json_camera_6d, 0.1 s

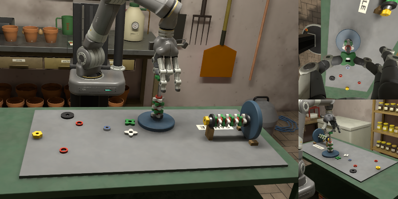R 48 -87 1384, -9 90 42, 35 42 -84, 29, tips 0 -28 158, 30 99 174, 0 24 160, -30 100 174. Base. Camera 713, 9 -91 -41
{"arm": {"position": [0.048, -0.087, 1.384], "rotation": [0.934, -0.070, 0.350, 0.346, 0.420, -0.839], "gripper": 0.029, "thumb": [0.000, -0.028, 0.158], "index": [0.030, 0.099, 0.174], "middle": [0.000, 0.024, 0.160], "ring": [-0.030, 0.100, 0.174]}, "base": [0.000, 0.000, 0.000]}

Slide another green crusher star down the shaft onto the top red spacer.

{"arm": {"position": [0.046, -0.074, 1.389], "rotation": [0.934, -0.069, 0.349, 0.345, 0.419, -0.840], "gripper": 0.015, "thumb": [0.000, -0.025, 0.156], "index": [0.030, 0.099, 0.174], "middle": [0.000, 0.020, 0.159], "ring": [-0.030, 0.100, 0.174]}, "base": [0.000, 0.000, 0.000]}
